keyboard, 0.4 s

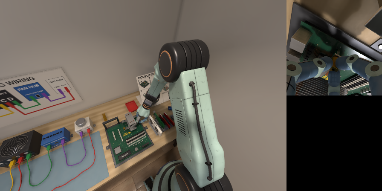R -37 644 376, -38 90 -21, 48 0 -88, 8, tips 0 -11 145, 10 5 144, -12 7 147. Base. Camera 697, 0 70 71, 100 0 0

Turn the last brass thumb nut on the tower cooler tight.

> k7 e17 l4 x8 thumb -1 -1 1 middle 2 -3 -2
